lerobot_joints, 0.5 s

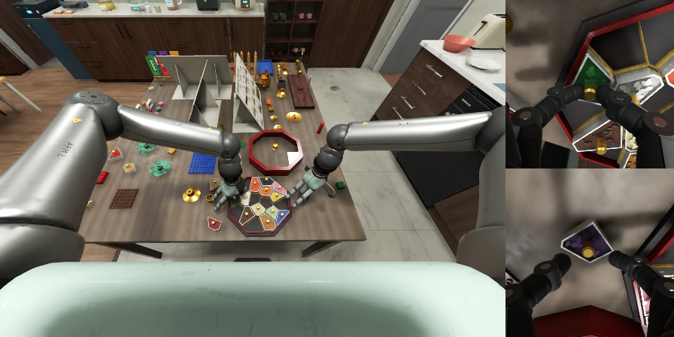R joints 93 44 -122 109 -60 -7 30, 453 -240 64, -1 2 -100, -53 85 2, 36, tips 0 -28 145, 23 102 129, 0 26 146, -23 99 132. L joints 87 19 -116 105 -66 -9 -73, 428 76 56, -1 2 -100, 38 -93 -3, 9, tips 0 14 145, 23 -87 141, 0 -12 146, -23 -88 141. Torso joints 786. Base. Head 0 56. Camera 127 -1 720, 56 0 -83, 0 -100 0
{"right_j1.pos": 92.7, "right_j2.pos": 44.4, "right_j3.pos": -122.2, "right_j4.pos": 109.4, "right_j5.pos": -59.9, "right_j6.pos": -6.7, "right_j7.pos": 30.0, "right_grip.pos": 28, "right_thumb_x.pos": 0.0, "right_thumb_y.pos": -27.5, "right_thumb_z.pos": 144.8, "right_index_x.pos": 23.0, "right_index_y.pos": 102.5, "right_index_z.pos": 129.1, "right_middle_x.pos": 0.0, "right_middle_y.pos": 25.9, "right_middle_z.pos": 146.1, "right_ring_x.pos": -23.0, "right_ring_y.pos": 99.2, "right_ring_z.pos": 132.2, "left_j1.pos": 87.3, "left_j2.pos": 18.9, "left_j3.pos": -116.0, "left_j4.pos": 105.3, "left_j5.pos": -66.0, "left_j6.pos": -8.7, "left_j7.pos": -72.6, "left_grip.pos": 7, "left_thumb_x.pos": 0.0, "left_thumb_y.pos": 14.4, "left_thumb_z.pos": 144.5, "left_index_x.pos": 23.0, "left_index_y.pos": -86.7, "left_index_z.pos": 141.4, "left_middle_x.pos": 0.0, "left_middle_y.pos": -12.2, "left_middle_z.pos": 146.3, "left_ring_x.pos": -23.0, "left_ring_y.pos": -87.6, "left_ring_z.pos": 140.6, "t1.pos": 785.7, "forward.pos": 0.0, "left.pos": 0.0, "turn_left.pos": 0.0, "pan.pos": -0.1, "tilt.pos": 55.7}

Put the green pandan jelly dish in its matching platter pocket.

{"right_j1.pos": 90.5, "right_j2.pos": 43.8, "right_j3.pos": -122.6, "right_j4.pos": 107.5, "right_j5.pos": -58.1, "right_j6.pos": -8.0, "right_j7.pos": 28.8, "right_grip.pos": 17, "right_thumb_x.pos": 0.0, "right_thumb_y.pos": -19.2, "right_thumb_z.pos": 144.7, "right_index_x.pos": 23.0, "right_index_y.pos": 102.5, "right_index_z.pos": 129.8, "right_middle_x.pos": 0.0, "right_middle_y.pos": 19.1, "right_middle_z.pos": 146.1, "right_ring_x.pos": -23.0, "right_ring_y.pos": 102.9, "right_ring_z.pos": 128.6, "left_j1.pos": 88.4, "left_j2.pos": 19.3, "left_j3.pos": -115.3, "left_j4.pos": 106.6, "left_j5.pos": -66.9, "left_j6.pos": -8.2, "left_j7.pos": -71.7, "left_grip.pos": 11, "left_thumb_x.pos": 0.0, "left_thumb_y.pos": 17.8, "left_thumb_z.pos": 144.7, "left_index_x.pos": 23.0, "left_index_y.pos": -86.6, "left_index_z.pos": 141.5, "left_middle_x.pos": 0.0, "left_middle_y.pos": -14.9, "left_middle_z.pos": 145.9, "left_ring_x.pos": -23.0, "left_ring_y.pos": -89.8, "left_ring_z.pos": 140.2, "t1.pos": 785.7, "forward.pos": 0.0, "left.pos": 0.0, "turn_left.pos": 0.0, "pan.pos": 0.0, "tilt.pos": 55.6}
